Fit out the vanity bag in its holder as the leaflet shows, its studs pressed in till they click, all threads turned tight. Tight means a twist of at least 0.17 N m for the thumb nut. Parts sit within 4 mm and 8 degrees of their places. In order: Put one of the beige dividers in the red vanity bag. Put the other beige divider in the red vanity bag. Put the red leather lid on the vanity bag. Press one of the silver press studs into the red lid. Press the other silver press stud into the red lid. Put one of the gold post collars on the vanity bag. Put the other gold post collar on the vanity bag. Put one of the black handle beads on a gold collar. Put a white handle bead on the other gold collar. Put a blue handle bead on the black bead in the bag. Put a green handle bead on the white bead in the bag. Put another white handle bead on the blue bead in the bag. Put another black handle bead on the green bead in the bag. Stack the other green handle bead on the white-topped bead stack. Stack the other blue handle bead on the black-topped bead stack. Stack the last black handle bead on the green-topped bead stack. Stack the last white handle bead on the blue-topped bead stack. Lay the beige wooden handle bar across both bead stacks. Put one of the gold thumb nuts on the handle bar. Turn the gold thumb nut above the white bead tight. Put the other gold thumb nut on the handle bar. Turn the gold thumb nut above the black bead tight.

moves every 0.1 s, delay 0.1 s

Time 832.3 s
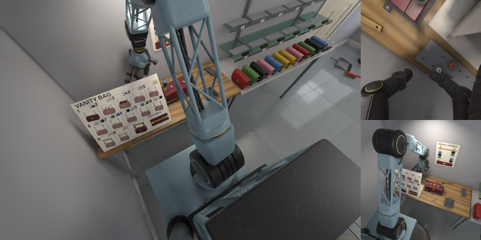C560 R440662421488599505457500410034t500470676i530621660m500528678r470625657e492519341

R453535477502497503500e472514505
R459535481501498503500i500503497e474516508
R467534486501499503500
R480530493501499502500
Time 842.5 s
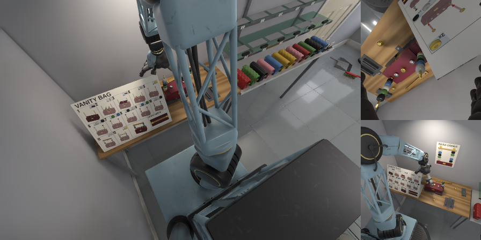C560 R477646410504598517404500526152t500381656i530618660m500619660r470619660e499506312

R500505524497486497500
R500508536497479497500
R503512543496476497500
R507514544496476497500
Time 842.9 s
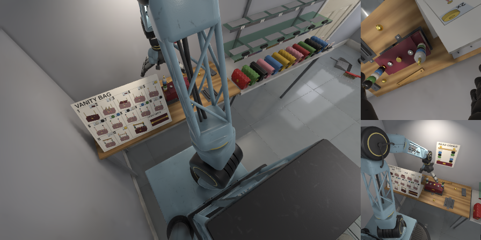C560 R478649421505599514400504504152t500380656i530618660m500619660r470619660e496509320

R512518542497477498500
R518523539497478500500
R523527537497479501500e507520544
R526529535497480502500
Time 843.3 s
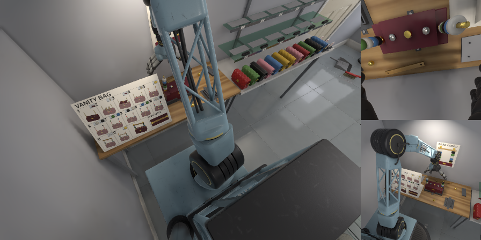C560 R485659439503600509406506467152t500380656i530618660m500619660r470619660e495519343

R526531534498480502500
R527534534498480502500
R526535532498481502500
R520533525499485502500
